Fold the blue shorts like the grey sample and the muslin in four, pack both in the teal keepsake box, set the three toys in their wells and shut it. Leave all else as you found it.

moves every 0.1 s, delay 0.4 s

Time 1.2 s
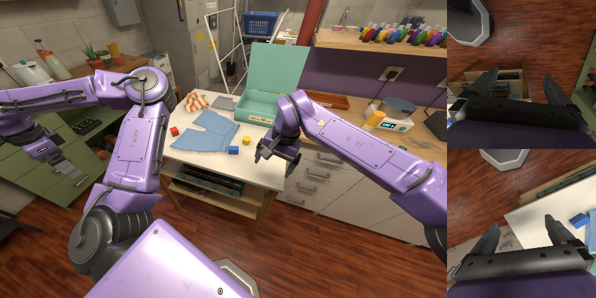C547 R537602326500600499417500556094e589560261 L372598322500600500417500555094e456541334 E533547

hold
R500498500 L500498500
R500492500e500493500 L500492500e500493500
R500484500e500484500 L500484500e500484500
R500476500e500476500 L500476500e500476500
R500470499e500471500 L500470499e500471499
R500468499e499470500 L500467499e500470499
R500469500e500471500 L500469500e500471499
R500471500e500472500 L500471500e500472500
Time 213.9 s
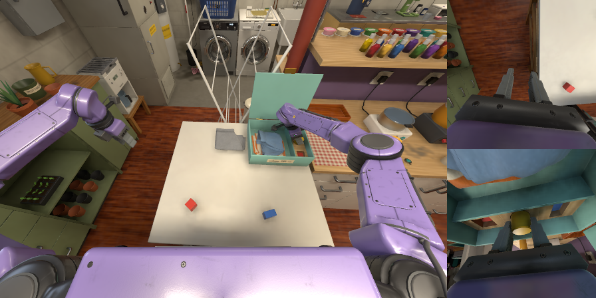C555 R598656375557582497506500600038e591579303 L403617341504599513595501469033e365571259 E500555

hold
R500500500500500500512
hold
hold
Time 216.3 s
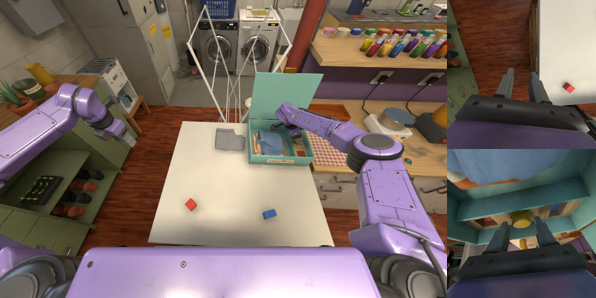C555 R597653375557582497506500600053e591579303 L403617341504599513595501469033e365571259 E500555

R489475491
R494487495499499501500
hold
hold
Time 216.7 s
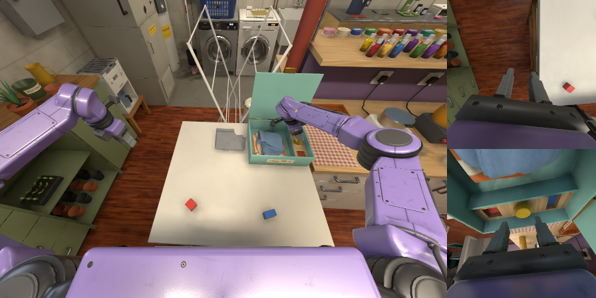C555 R593644374556583498504500600053e594573302 L403617341504599513595500469033e365571259 E500555

R500500500
hold
R495499492500499500500
R487498479500498501500
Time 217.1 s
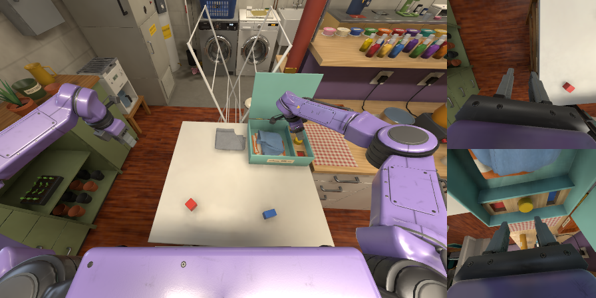C555 R591639372554584499502500600053e596569301 L403617341504599513595500469033e365571259 E500555

R480497467500497502500
R476497460500497502500
R475497458500497502497e519495485
R474498457500497502500e516497487
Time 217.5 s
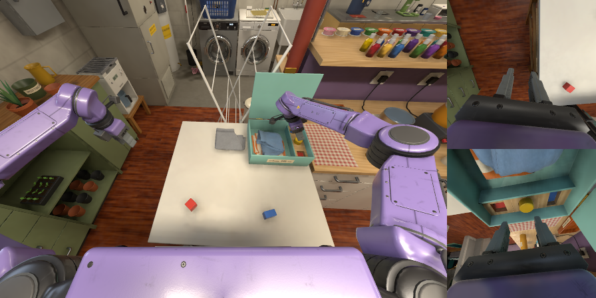C555 R589639370554584499501500600053e598568300 L403617341504599513595500469033e365571259 E500555

R473499458500497502500e514497488
R473499458500497502500e511497490
R473500457499497502500e509499492
R473500456499497502500
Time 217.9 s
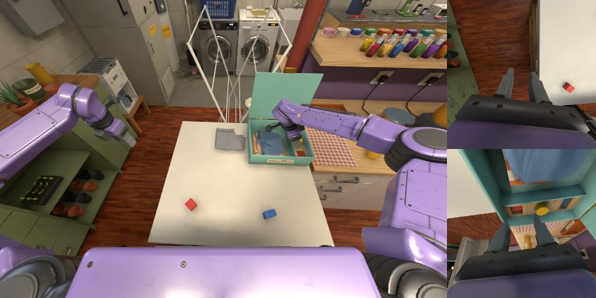C555 R581638356552585502497500600050e604566295 L403616341504599513595500469033e365571259 E500555

R472501455499497502500
R470504454499496501500
R469507454499496501500
R467511452500496501500
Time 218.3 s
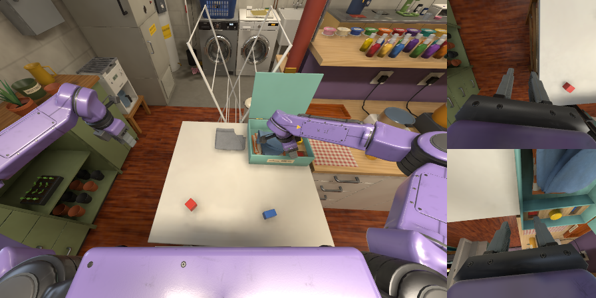C555 R573638343551586504494500600050e607565292 L403616341504599513595500469033e365571259 E500555

R466514451500496502500
R466517451499495502500e489516511
R467519452499495502500
R469521453499495501500
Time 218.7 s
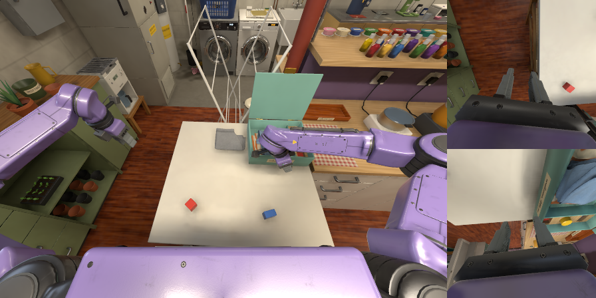C555 R561640326549587506488500599050e607566292 L403617341504599513595500469033e365571259 E500555

R473521456499496501500
R478519459499496501500
R483517463500496502497
R487515465
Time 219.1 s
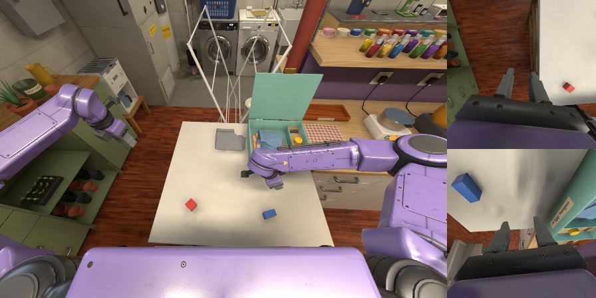C555 R549647309547588509482500598050e602572296 L403617341504599513595501469033e365571259 E500555

R492513467500498501500
R495512468
R498512473499498500500
R500512479e495513501
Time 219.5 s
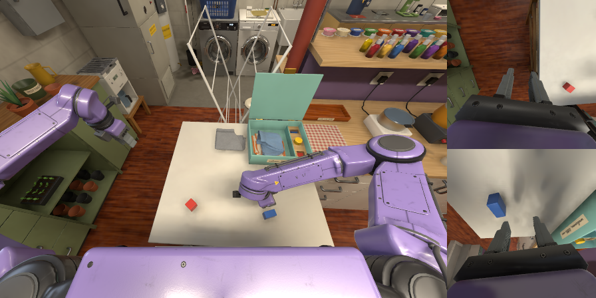C555 R543652297546588511478500598047e598576300 L403617341504599513595500469033e365571259 E500555

R502513486e498513499
R504513491500499500497e501511498
R506513496
R507513499
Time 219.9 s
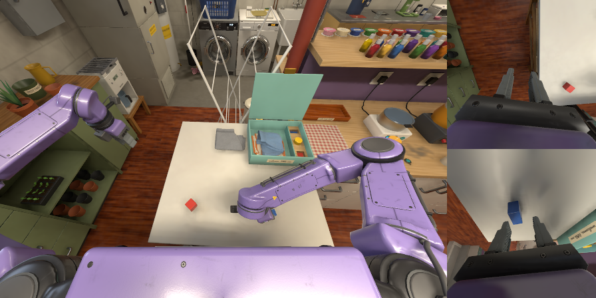C555 R542657287546588511476500597047e593581302 L403617341504599513595500469033e365571259 E500555

R507513502
R509513503
R507511504
R505507503
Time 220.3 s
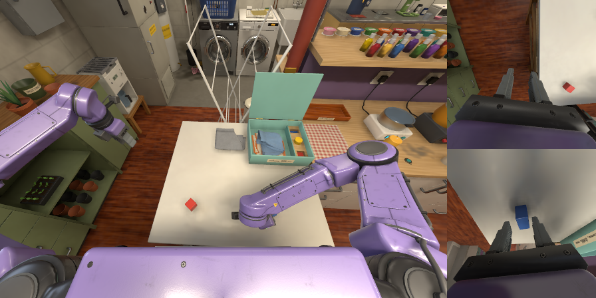C555 R543660284546588512475500597044e593584301 L403616341504599513595500469033e365571259 E500555

R502503501500500500497
R500501500500500500497
R500500500
hold
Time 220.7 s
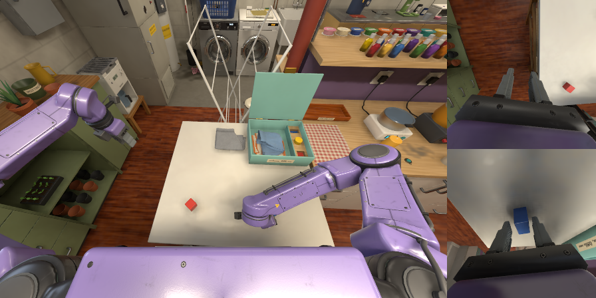C555 R545665285546588512475500597044e595585299 L403616341504599513595500469033e365571259 E500555

hold
hold
R500500500500500500492
R499500501500500500486
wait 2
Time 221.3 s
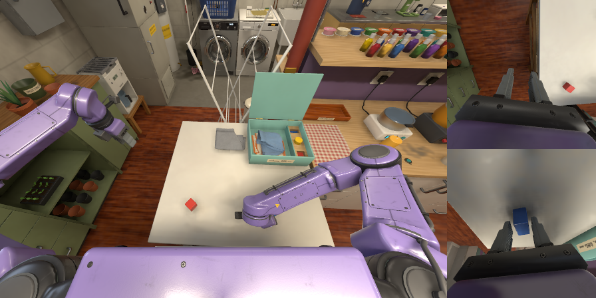C555 R546665285546588512475500597041e596585299 L403616341504599513595500469033e365571259 E500555

hold
R500500500500500500473
hold
hold
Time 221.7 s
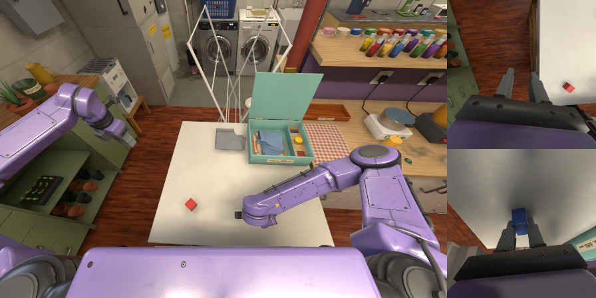C555 R546665285546588512475500597027e596585299 L403616341504599513595500469033e365571259 E500555

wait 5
R499496501
R498492502
R498489503
R498488503
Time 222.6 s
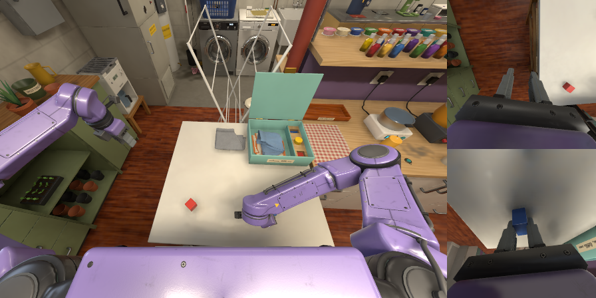C555 R546665285546588512475500597025e596585299 L403616341504599513595500469033e365571259 E500555

R498488504
R498487506
R498486509500501500500
R499485512
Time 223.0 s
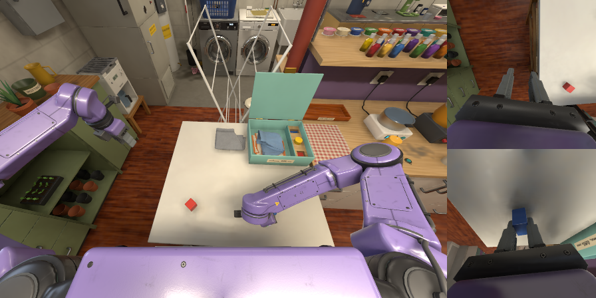C555 R545662286546588512475500597025e596584300 L403616341504599513595500469033e365571259 E500555

R501485518501502500500
R503484524501502500500
R504484529501502500500
R505484532501502500500e512488494
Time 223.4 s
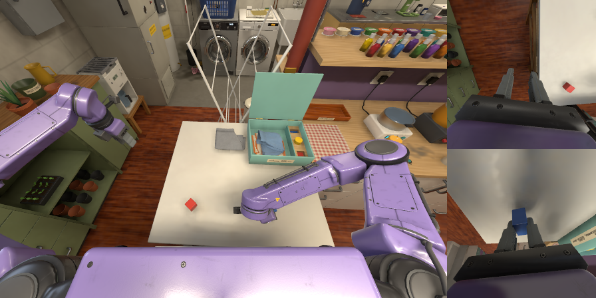C555 R544658288546588511476500597025e596581300 L403616341504599513595500469033e365571259 E500555

R507484534501502500500
R509483535501502500500
R512483535502502500500
R514483535502503500500
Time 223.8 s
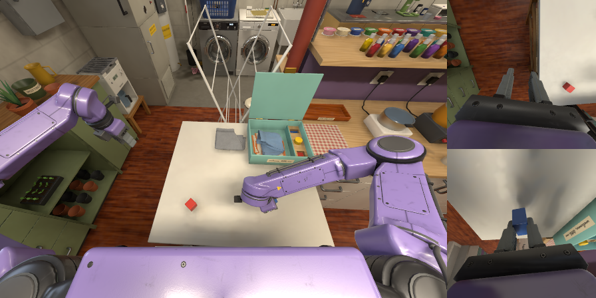C555 R545653297546588511478499597025e598577299 L403616341504599513595500469033e365571259 E500555

R519482536503504500500
R523481537503504500500
R527481539503504500500
R530482539502504500500
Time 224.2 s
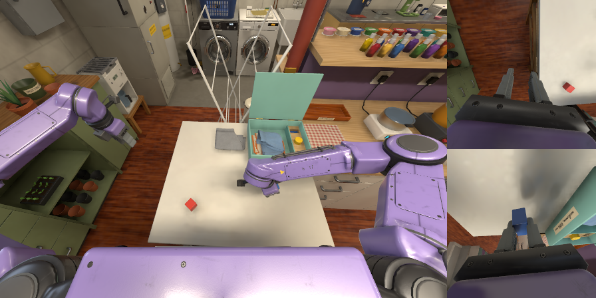C555 R548647309546588511480498598025e602572297 L403616341504599513595500469033e365571259 E500555

R532484540502504500500
R532486540503504500500e513496487
R531489541503504500500
R530492541503504500500
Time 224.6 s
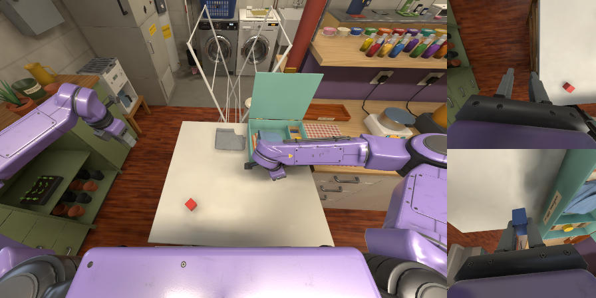C555 R557640323546588511486495599025e608566291 L403616341504599513595500469033e365571259 E500555

R528495542503504500500
R528498543503503500500
R528500546503503500500
R528502547503503500500
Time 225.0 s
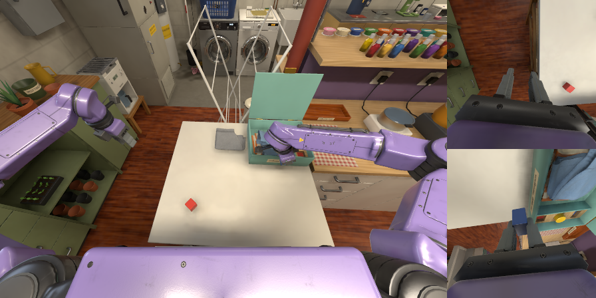C555 R568636337546588511491492599025e611565288 L403617341504599513595501469033e365571259 E500555

R528502548504503500500
R528503548504503500500e489509512
R528503548504503500500e488510512
R527504546503503500500e486511513
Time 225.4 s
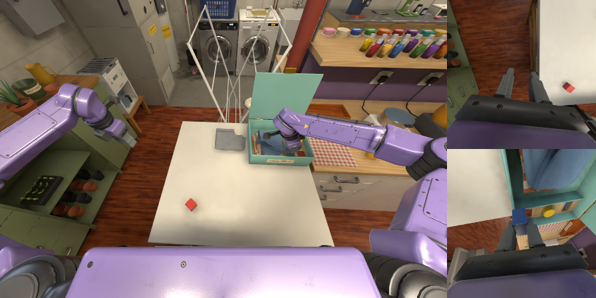C555 R578636353546588512495489599025e610566289 L403617341504599513595501469033e365571259 E500555

R524505543503503500500
R521505540504503500500
R518505536504503499500
R515506531504503500500
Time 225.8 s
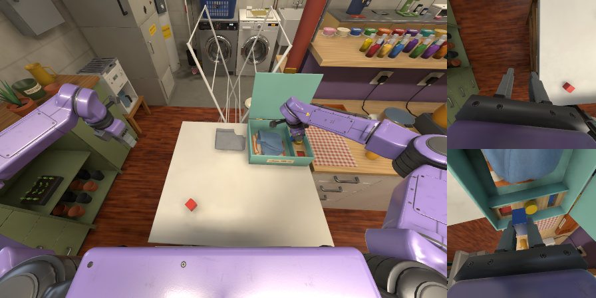C555 R587637367547587513499486599025e607568292 L403617341504599513595501469033e365571259 E500555

R511507526
R508509522502501500500
R506511519
R506513517
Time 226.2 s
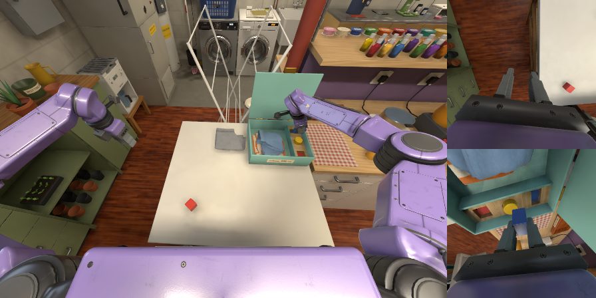C555 R595639382548587514503482598025e599571298 L403616341504599513595501469033e365571259 E500555

R506515516501500500500
R505517514
R503519511502500500500
R502518507
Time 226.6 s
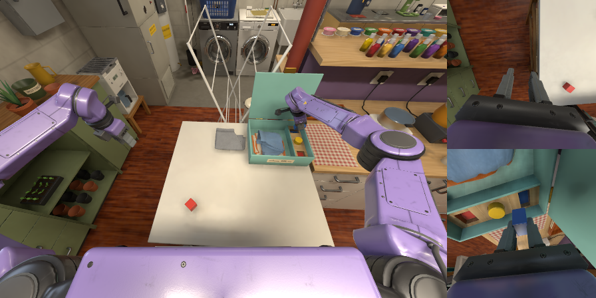C555 R598642389548587515505481598025e593575302 L403616341504599513595501469033e365571259 E500555

R502513504
hold
hold
hold
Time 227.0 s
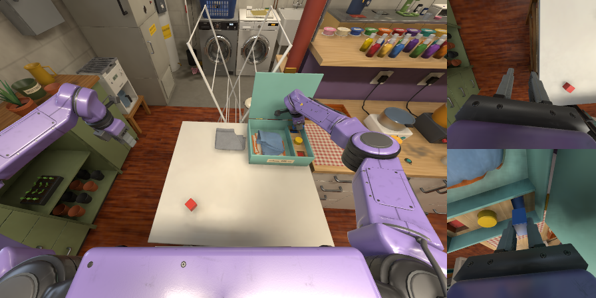C555 R599648393548587516505480598025e588579304 L403616341504599513595501469033e365571259 E500555

R498502500499501500500
R498505500
R497507501498501499500
R498507501
R499506501
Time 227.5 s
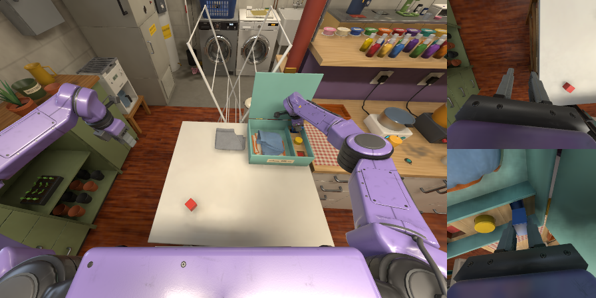C555 R600650394548586516505479598025e587581305 L403616341504599513595501469033e365571259 E500555

R499506500499500500500
R500505500
R500505500
R500505500
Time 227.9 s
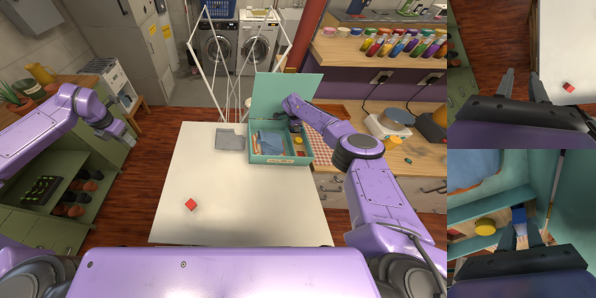C555 R599652394548586514506481598025e583582306 L403616341504599513595500469033e365571259 E500555

R500504500499500500500
R500504500
R500503501
hold
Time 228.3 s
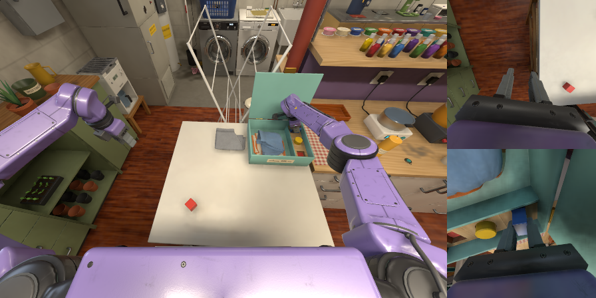C555 R599654394548587513506482598025e581584306 L403616341504599513595501469033e365571259 E500555

hold
hold
hold
R500501500
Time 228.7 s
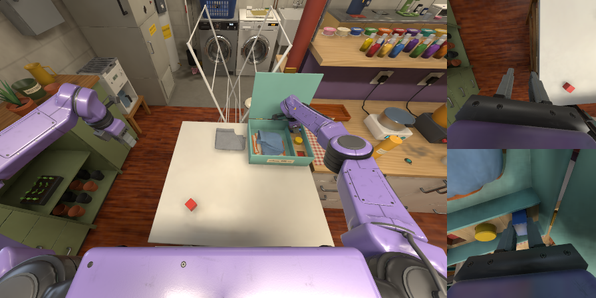C555 R599656394548587512506483598025e579585307 L403616341504599513595501469033e365571259 E500555

R500502500500500500510
R500502500500500500508
hold
R500500500
R500500500500500500505
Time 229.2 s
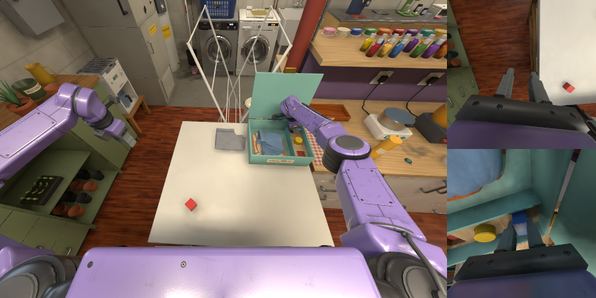C555 R599656394548587513506483598030e579585307 L403616341504599513595501469033e365571259 E500555

hold
hold
hold
hold
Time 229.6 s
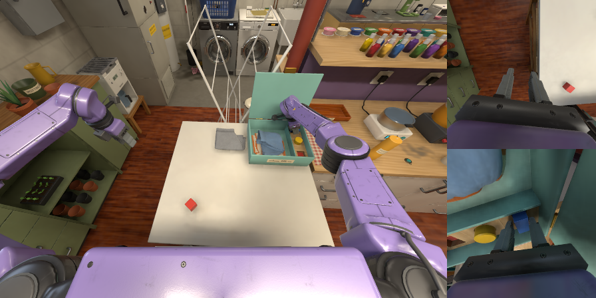C555 R599656394548587513506483598038e579585307 L403616341504599513595500469033e365571259 E500555

hold
R498495500
R497489500
R495485500
R494483498
R492483495498500502500
R492482493497500503500
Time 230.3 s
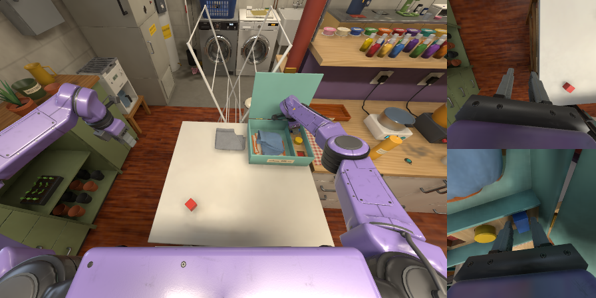C555 R598655394548587513506483598038e579584307 L403616341504599513595500469033e365571259 E500555

R491481489496500504500
R488480485497499504503
R487479481497499504500
R487480479497500504500
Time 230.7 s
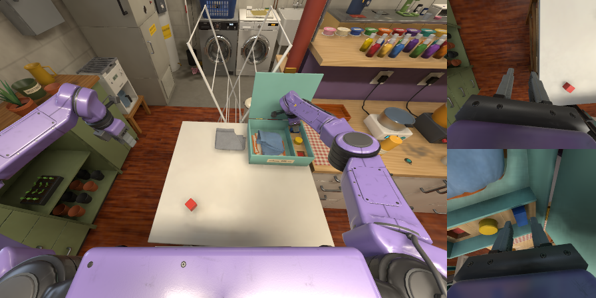C555 R596649393547588511506484599038e582580307 L403616341504599513595500469033e365571259 E500555

R491485484497500503500
R495493491
hold
hold
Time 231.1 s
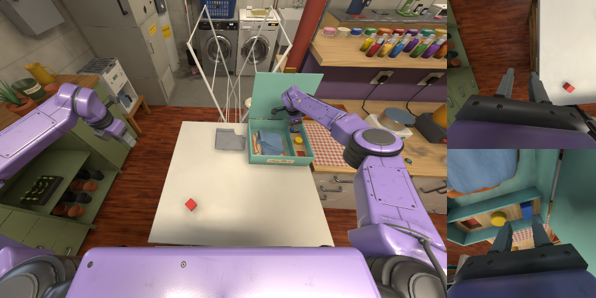C555 R592643389543590509505487599041e588576305 L403616341504599513595500469033e365571259 E500555

hold
hold
R484495489500502502500
R468491479499503504503e510495495
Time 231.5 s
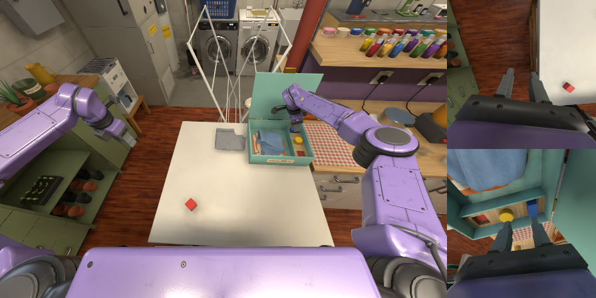C555 R590640385541591507506489599041e592573303 L403616341504599513595500469033e365571259 E500555

R456488471499504505500
R453488468499504505500
R453490467499505505500
R452491467498505505503
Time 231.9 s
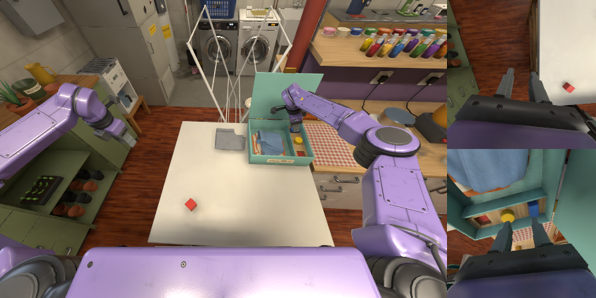C555 R586639383540592506507490599044e593572302 L403616341504599513595501469033e365571259 E500555

R453492468498505506500
R452493467498505506500
R452494467498505506500
R452495467498505505503e496503503
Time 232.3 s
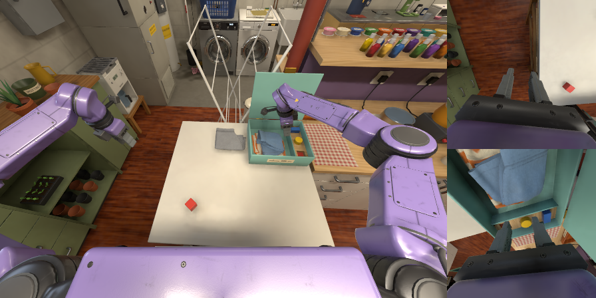C555 R570635372535594504513491599047e596569301 L403616341504599513595500469033e365571259 E500555

R452497467498505505500
R452499466499505505500
R452500466499506505500
R451501465500507505500
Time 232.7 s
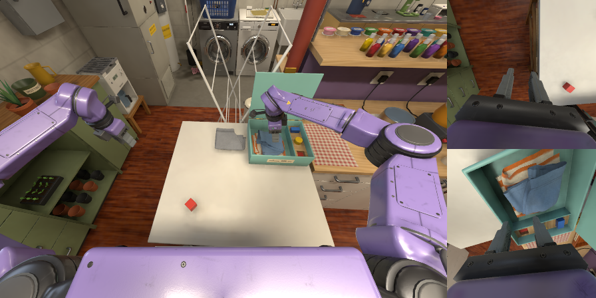C555 R554633361529596500519494598050e595568301 L403616341504599513595500469033e365571259 E500555

R450502465500507505500
R449504463501508505503
R448504463501508505500
R447506462501508505500e480519508
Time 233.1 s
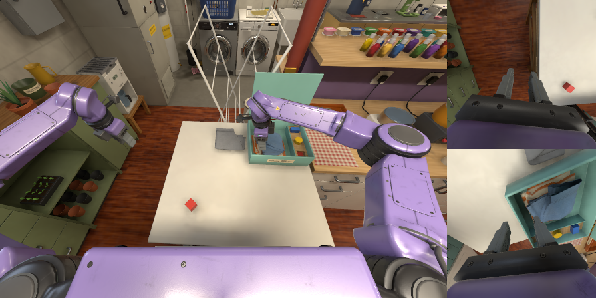C555 R537633349523597498526496596050e592570303 L403616341504599513595500469033e365571259 E500555

R447507463501508505500
R448508463501508505500
R449509463501508505500
R449509463501508505503
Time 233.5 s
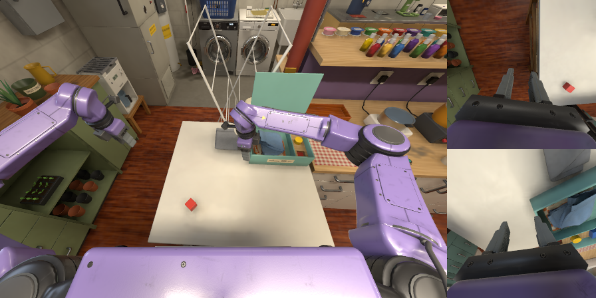C555 R521634338519598497534496594053e588573305 L403616341504599513595501469033e365571259 E500555

R451510464501509505500
R452510466501509505504
R455511468501508505500
R458511470501508505500e469524498
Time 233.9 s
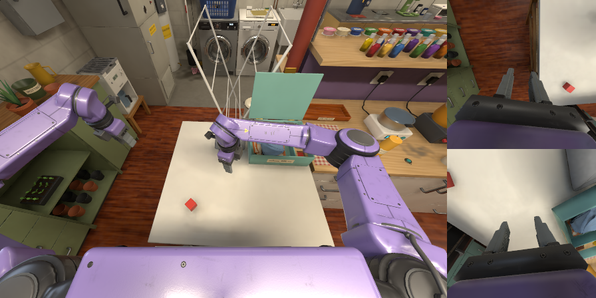C555 R503637325513599497543497590053e579580308 L403616341504599513595501469033e365571259 E500555

R461511472501508505500e471522497
R464512474501508505500e473520496
R468512476501507504500e474518495
R471514478501505502500
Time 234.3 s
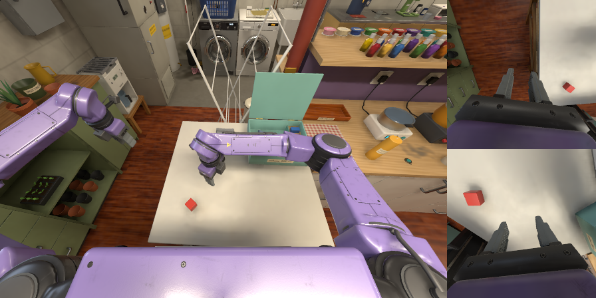C555 R487641314508600497552498585057e568586309 L403616341504599513595501469033e365571259 E500555

R473515480501504502500
R475517482501503502500
R477519483501503502500
R479520484501504501500
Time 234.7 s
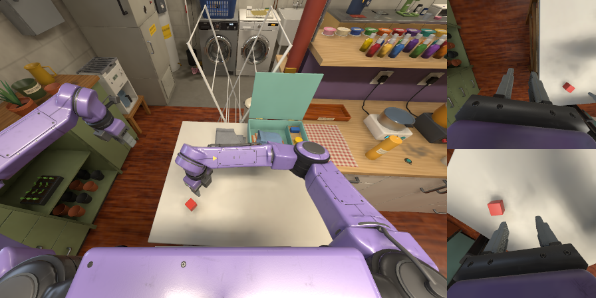C555 R475645305503600498560500580057e558593308 L403616341504599513595501469033e365571259 E500555

R480521485501504501500
R483520487501503501500
R489515491500502501500
R494507496500501501500
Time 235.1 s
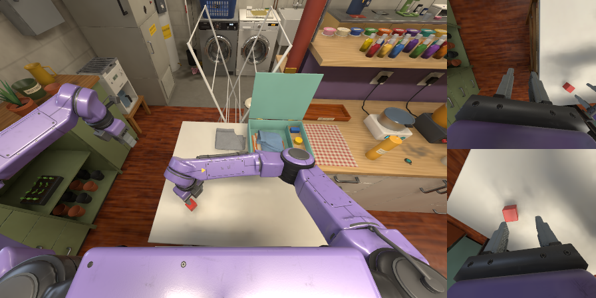C555 R465652298501600499564500577057e548600305 L403617341504599513595501469033e365571259 E500555

R499502499
hold
hold
hold
